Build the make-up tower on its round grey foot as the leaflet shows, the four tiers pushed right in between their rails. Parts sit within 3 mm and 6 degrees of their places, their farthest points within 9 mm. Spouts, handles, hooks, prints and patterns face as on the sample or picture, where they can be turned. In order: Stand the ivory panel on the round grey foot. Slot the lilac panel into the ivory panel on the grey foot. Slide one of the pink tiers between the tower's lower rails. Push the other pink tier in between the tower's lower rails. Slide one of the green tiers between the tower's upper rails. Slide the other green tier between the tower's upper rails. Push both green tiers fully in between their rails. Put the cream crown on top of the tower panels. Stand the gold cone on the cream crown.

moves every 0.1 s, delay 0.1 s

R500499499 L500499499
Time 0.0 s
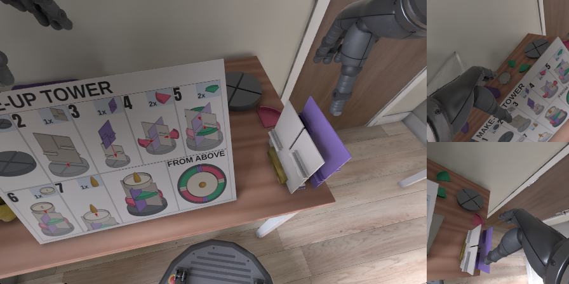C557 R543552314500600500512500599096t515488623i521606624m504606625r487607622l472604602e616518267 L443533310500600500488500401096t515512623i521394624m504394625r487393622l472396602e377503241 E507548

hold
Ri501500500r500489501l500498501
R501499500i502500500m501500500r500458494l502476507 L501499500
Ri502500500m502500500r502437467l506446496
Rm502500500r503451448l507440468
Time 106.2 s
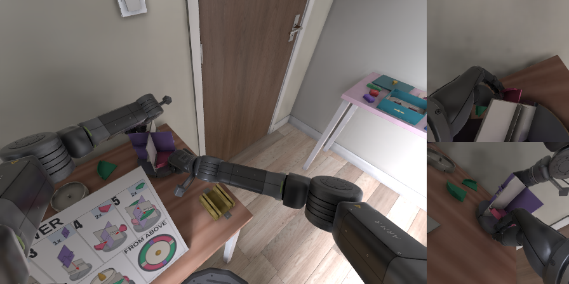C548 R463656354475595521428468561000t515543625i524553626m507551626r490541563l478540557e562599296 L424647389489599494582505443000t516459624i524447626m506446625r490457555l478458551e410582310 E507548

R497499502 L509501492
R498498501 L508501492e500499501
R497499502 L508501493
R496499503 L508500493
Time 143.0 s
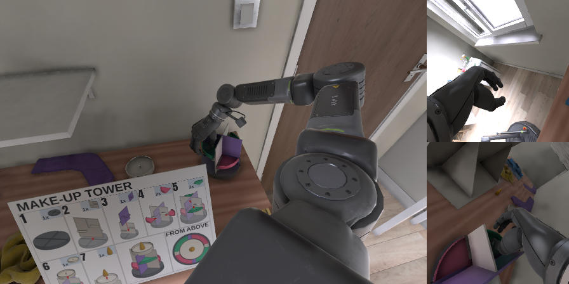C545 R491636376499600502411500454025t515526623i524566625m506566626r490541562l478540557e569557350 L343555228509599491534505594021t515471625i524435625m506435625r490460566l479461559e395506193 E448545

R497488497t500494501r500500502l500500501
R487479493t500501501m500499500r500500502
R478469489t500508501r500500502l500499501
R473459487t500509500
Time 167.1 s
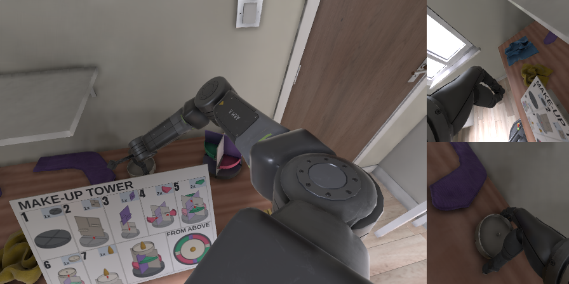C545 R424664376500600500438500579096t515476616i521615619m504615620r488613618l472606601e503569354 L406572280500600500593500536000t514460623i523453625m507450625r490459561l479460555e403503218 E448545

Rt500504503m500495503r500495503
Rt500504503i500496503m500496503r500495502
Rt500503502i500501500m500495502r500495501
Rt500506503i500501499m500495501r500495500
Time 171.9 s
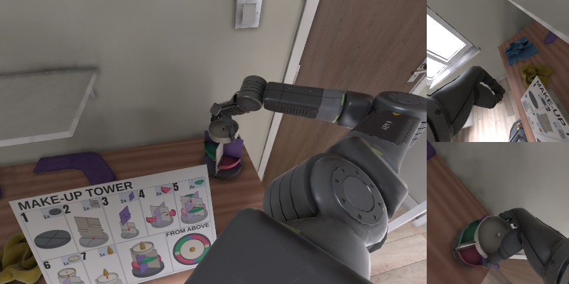C545 R508618384498600498449500586096t514484621i521611622m504607625r488602622l472600605e592563330 L405573280500600500593500536000t513460623i523453624m507450625r490459561l479460555e402504217 E448545

R501503498498500505500
R500502498498500505500
hold
R500499499
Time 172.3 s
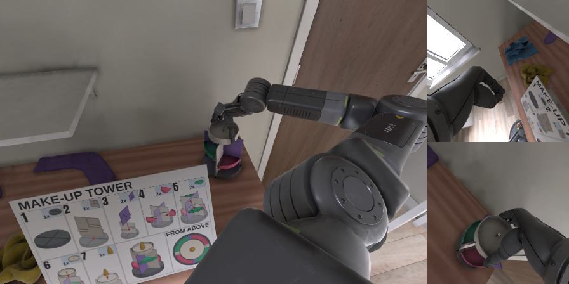C545 R508619384492600495449500586096t514484621i521611622m504607625r488602622l472600605e593563328 L405573280500600500593500536000t513460623i523453624m507450625r490459561l479460555e402504217 E448545

hold
hold
Rt498511503r501494501
R499499499t498518504i497485505m502488501
R499500499500501500500t499521504i497485505
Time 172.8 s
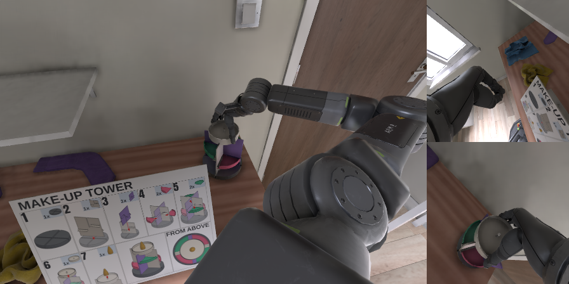C545 R508619384492600495449500586096t514482621i521609623m504605626r488601622l472600605e594564328 L405573280500600500593500536000t513460623i523453624m507450625r490459561l479460555e402504217 E448545

R499501499t499523505m502490501
R499503499 Li500498500
R499504499
R500505499
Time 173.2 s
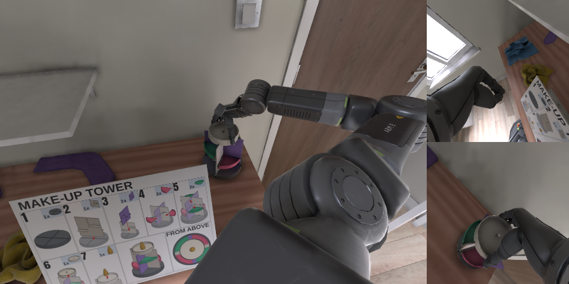C545 R508620384492600496450499586096t514483621i520609623m504606626r488601622l472600605e593563328 L405573280500600500593500536000t513460623i523454624m507450625r490459561l479460555e402504218 E448545

R500507499
R500508499
R500510499
R500512499
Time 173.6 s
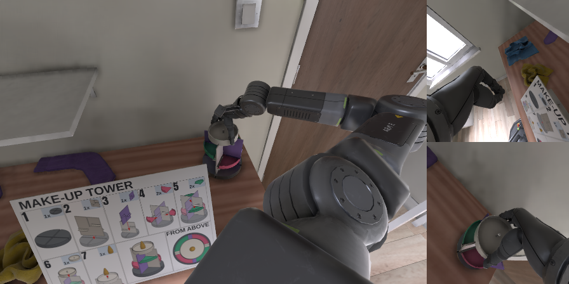C545 R507621384492600496450499586096t514483621i521609623m504606625r488601622l472600605e593563329 L405573280500600500593500536000t513460623i523454624m507450625r490459561l479460555e402504218 E448545

R500511499 Li501497500
R501511499
R501511499
hold
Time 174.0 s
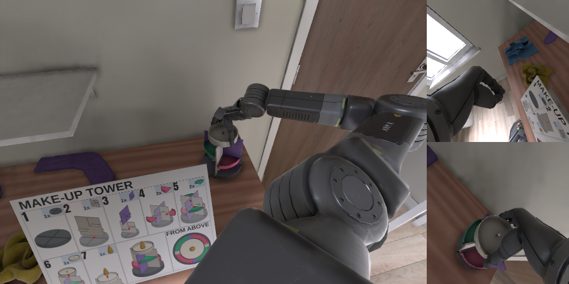C545 R507623385491600497449498586096t514483621i521609623m504606625r488601622l472600605e593563330 L405573280500600500593500536000t513460623i523454624m507450625r490459561l479460555e402504218 E448545

R499499500499500499500t501527505i500483505m500491501r500497500
R500499500
R499500500
hold
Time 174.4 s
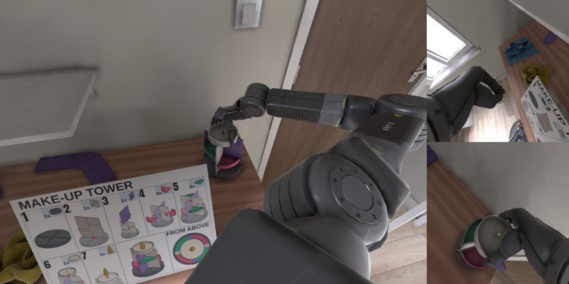C545 R508623384492600496449499586096t515484622i522609623m504607625r488602621l472600605e593563329 L405573280500600500593500536000t513460623i523454624m507450625r490459561l479460555e402504218 E448545

Rt499525504m501490501r500495501
hold
R500501499
R501502498
R501503498
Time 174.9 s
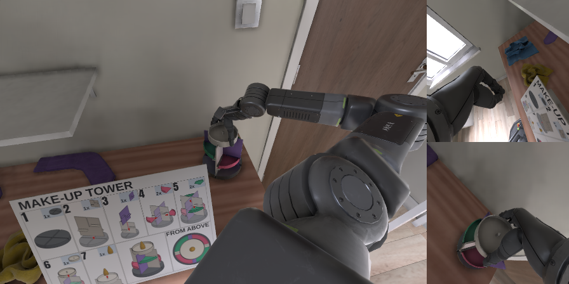C545 R508623384492600496449499586096t515485622i522610622m504608625r488603621l472600605e593563329 L405573280500600500593500536000t513460623i523453624m507450625r490459561l479460555e402504218 E448545

R502503498t498523503m501488501
R502504498
hold
Rt497521503m501486501r501493501
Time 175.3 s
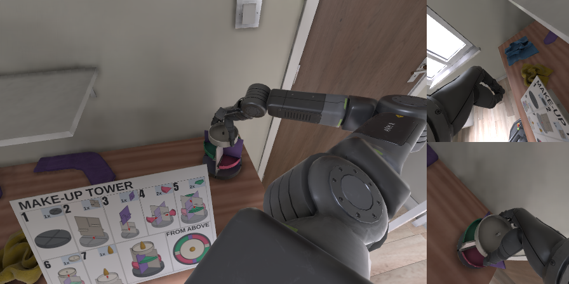C545 R508623384492600496449499586096t516486622i522611622m504608625r488603621l472600605e594563328 L405573280500600500593500536000t513460623i523453624m507450625r490459561l479460555e402504218 E448545

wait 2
R501503499t498512503i499489504m501492501r500496501
R501502499t500502501i500498501m500499501r500499500
R501501499t501500500i500501500m500501500r500501500l500501499
R501500499t500501501i500502499m500502499r500502500l500502499
R501497499t500501500i500502498m500502498r500503500l500503498
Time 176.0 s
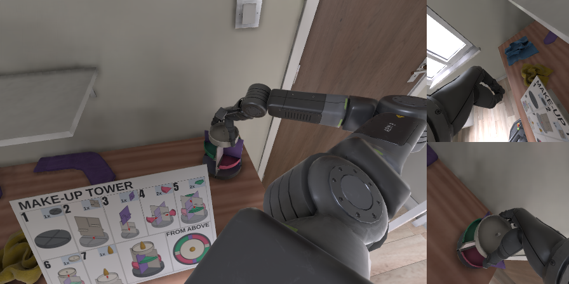C545 R508623384492600496449499586096t516483621i522613621m504609625r488604621l472600604e594563328 L405573280500600500593500536000t513460623i523453624m507450625r490459561l479460555e402504218 E448545

R500494499t499500500i500504498m500503498r500503500l500503498
R500488499t500496498i499507495m500507496r500509497l500508495
R499483499t499494496i499510493r500508496l500509494
R499486498t500496497i499504497m500502499l500506496
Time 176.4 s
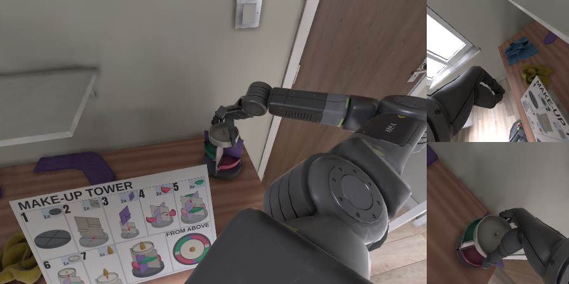C545 R509620383492600496449500586096t516481620i522616619m504615621r488611619l472607600e594563327 L405573280500600500593500536000t513460623i523453624m507450625r490459561l479460555e402504217 E448545

Rt500500499i500499500m500498501
R499498499
Ri500500499
Rt500501500
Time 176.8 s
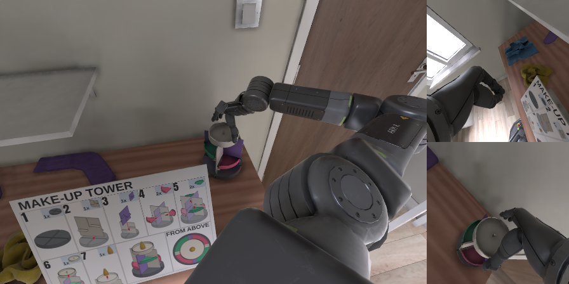C545 R509618383492600496449500586096t516479618i521613621m504614621r488615617l472611597e594563327 L405573280500600500593500536000t513460623i523453624m507450625r490459561l479460555e402504218 E448545

R499497500t500506503i500488504m500494503r500495503l500495504
R497493500t499511506i500483504m500488504r500489505l500491506
R487490500500496500500t499511505i500486502m500488503r500488504l500491506
R471491501500490500500t500510503i500491499m500489501r500489502l501491505
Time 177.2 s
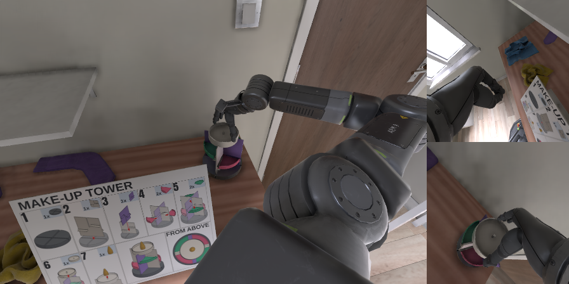C545 R507616383492600496448500585096t515489623i521595626m504603625r488605621l472603603e593562328 L405573280500600500593500536000t513460623i523453624m507450625r490459561l479460555e402504218 E448545

R456493503500485499500t500510501i500491499m500489500r500489500l501494503
R446496504501482499500t500506500i500495500m500487500r500488500l501493503
R441497504501481499500t500506500i500494500m500487500r500488500l500492503
R441498503501480499500t500509500m500495500r500495500
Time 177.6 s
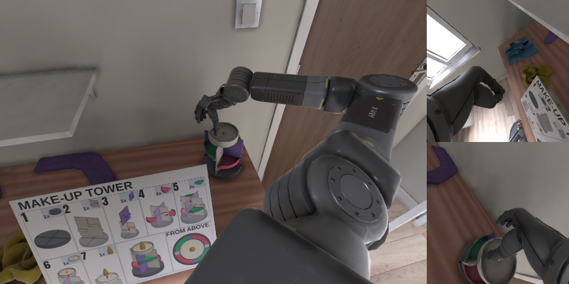C545 R491614385494600495432500574076t515498624i521588625m504590625r488592621l473595607e585558338 L405573280500600500593500536000t513460623i523453624m507450625r490459561l479460555e402504217 E448545

R441498502501480499500t500505500i500499500r500495500l500493502
R444498500501480500500t500507500i500496500m500498500e451483527
R446501496501480500500t500501500i500499500r500498500e452484522
R451504491502480500500t500502500m500500501r500499500e454487518
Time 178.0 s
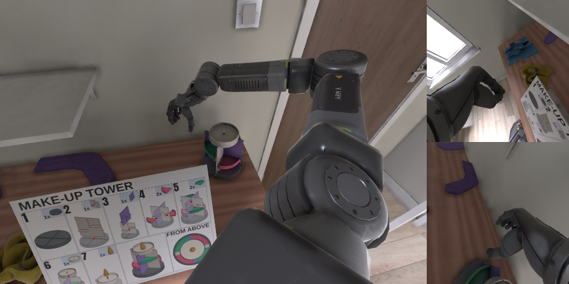C545 R465615385497600494413501549063t515506624i520583625m504585625r488585622l473587609e561549354 L405573280500600500593500536000t513460623i523453624m507450625r490459561l479460555e402504217 E448545

R456509485502480500500t500510500i500496500m500498500
R460511478502480500500t500502500i501501500m500499500 Li500498500
R465517470501480500500t500504500i500499500m500498500
R470521464501480500500t500498500i500502500m500501500
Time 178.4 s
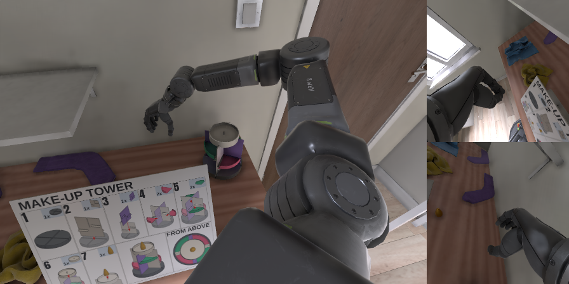C545 R451618379499600496404501527057t515511625i521582625m504584625r488585622l473587609e549547357 L405573280500600500593500536000t513460623i523453624m507450625r490459561l479460555e403504217 E448545

R475524459501480500500m500501500
R477526456502481501500e473507504
R479528453502480501500i500501500 Lt501497499
R479529452501480500500m500499500
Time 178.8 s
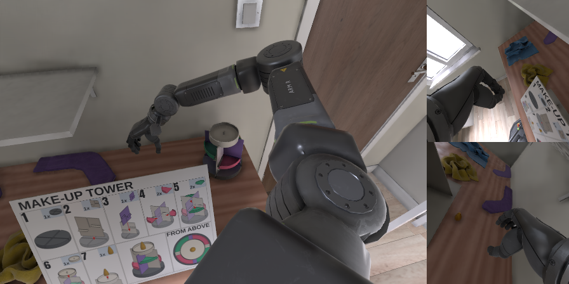C545 R441628363500600498400500500059t515510625i521583625m504585625r488585622l473587609e538550359 L405573280500600500593500536000t513460623i523453624m507450625r490459561l479460555e403504217 E448545

R479528452501480500500
R478528452501480500500
R481528456501481500500e466517497
R483528461501484500500e470515496
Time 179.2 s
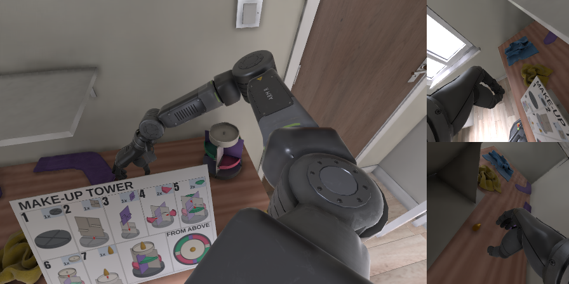C545 R432640345501600499404501472059t515510625i521584625m504584625r488585622l473587609e525556360 L405573280500600500593500536000t513460623i523453624m507450625r490459561l479460555e403504218 E448545

R488523472501489501500e478514496
R494518483500494501500
R498510493500497501500
R500504497500499500500
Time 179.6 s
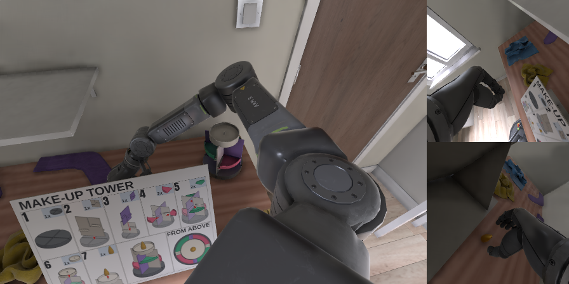C545 R428650335501600500409501459059t515510625i521584625m504584625r488585622l473587609e515562358 L406573280500600500593500536000t513460623i523453624m507450625r490459561l479460555e403504218 E448545

hold
hold
Li501497500
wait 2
R501498499 Lt500497499
R502498499
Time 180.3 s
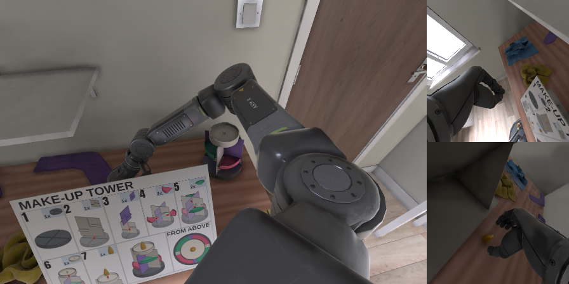C545 R428650335501600500409501459059t515510625i521584625m504584625r488585622l473587609e515562358 L406573280500600500593500536000t513460623i523453624m507450625r490459561l479460555e403504218 E448545

hold
hold
hold
R500506499t500502500i500497500m500497500r500497500l500498500
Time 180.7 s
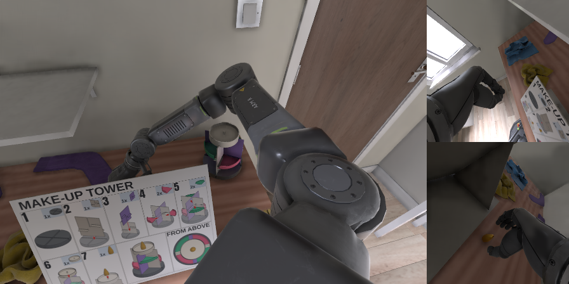C545 R429650335501600500409501459059t515510625i521584625m504584625r488585622l473587609e515562358 L406573280500600500593500536000t513460623i523453624m507450625r490459561l479460555e403504218 E448545

R499514499t500505500i500495500m500495500r500495500l500495500
R500522499500500501500i500495500m500495500r500495500
R500523499t500504500i500495500m500495500r500495500l500496500
R500522499t500504500i500495500m500495500r500495500l500496500
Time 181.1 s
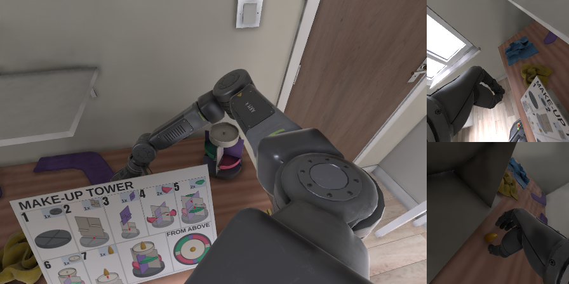C545 R429658336500600500409500459049t515515625i521578625m504578625r488579622l473581609e514568357 L406573280500600500593500536000t513460623i523453624m507450625r490459561l479460555e403504218 E448545

R500517499t500504500i500495500m500495500r500495500l500496500
R500511499t500504500i500495500m500495500r500495500l500496500
R500505499t500504500i500495500m500495500r500495500l500496500
Rt500504500i500496500m500495500r500495500l500496500
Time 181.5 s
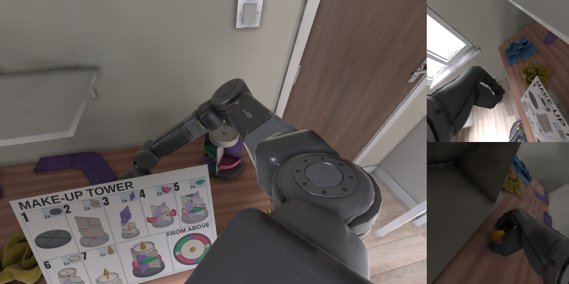C545 R428663336500600500409500459038t515519625i521572625m504571625r488573622l472576609e513572356 L406573280500600500593500536000t513460623i523453624m507450625r490459561l479460555e403504218 E448545

Rt500505500i500495500m500495500r500495500l500496500
Rt500505500i500495500m500495500r500495500l500496500
Rt500505500i500495500m500495500r500495500l500495500
Rt500505500i500495500m500495500r500495500l500495500
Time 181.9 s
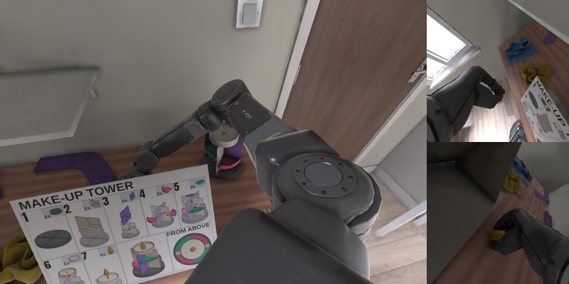C545 R428663336500600500409500459026t515525625i521566625m504565625r488566622l472571609e513572356 L406573280500600500593500536000t513460623i523453624m507450625r490459561l479460555e403504218 E448545

Rt500505500i500495500m500495500r500495500l500495500
Rt500505500i500495500m500495500r500495500l500495500
Rt500500499i501500500m500495500r500495500l500494500
Rt500506498i500497499m500499499r500495500l500493500
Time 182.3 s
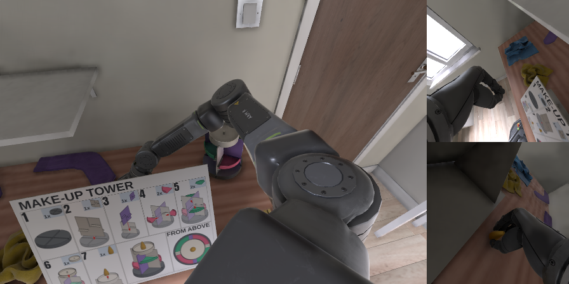C545 R428663336500600500409500459020t515527625i521563626m504560626r488560622l472564609e513572356 L406573280500600500593500536000t513460623i523453624m507450625r490459561l479460555e403504218 E448545

Rt501513496i500495498m500499498
Rt501514497i499494498
Rt500512497m500497498 Lt501496499
Rt500510498i499493498m500496499 Li501498500
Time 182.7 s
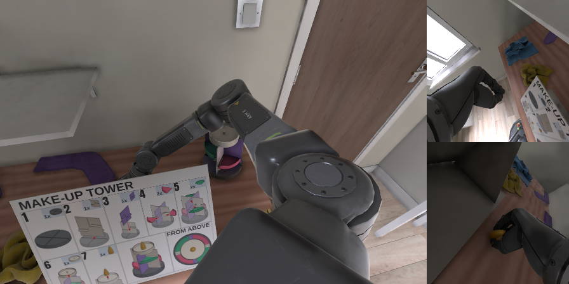C545 R428663336500600500409500459018t516530624i521563626m504562625r488557622l472559609e513572356 L406573280500600500593500536000t513460623i523453624m507450625r490459561l479460555e403504218 E448545

Ri500492498
hold
R500497499
R500493499e498492501
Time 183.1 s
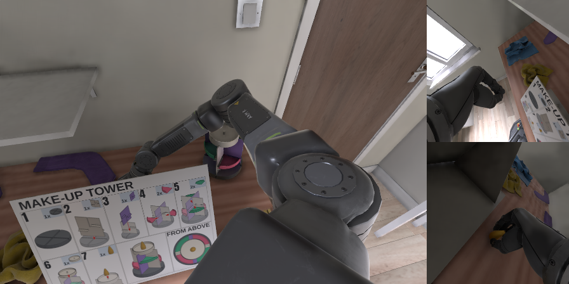C545 R428663336500600500409500459018t516529624i521562626m504561625r488556622l472559609e513572356 L406573280500600500593500536000t513460623i523454624m507450625r490459561l479460555e403504218 E448545

R502485502501501500500e502487503
R504477507501503500500e508482505
R509473518500507500500e515482506
R515471530500512500500
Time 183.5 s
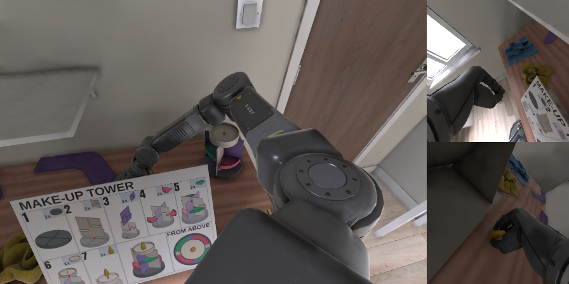C545 R430656339500600501407500462018t516529624i521562626m504561625r488556622l472559609e516565358 L406573280500600500593499536000t513460623i523454624m507450625r490459561l479460555e403504218 E448545

R520471540500516499500
R522471544500517499500
R521471544499517499500
R521471544500517500500e529484501
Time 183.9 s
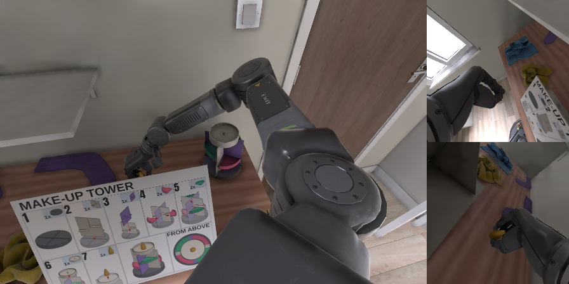C545 R437647354501600500402501481018t516529624i521562626m504561625r488556622l472559609e525560359 L405573280500600500593500536000t513460623i523454624m507450625r490459561l479460555e403504218 E448545

R521471544500517500500e527483500
R522471543500517500500
R524473540500517499500
R527473536500517499500
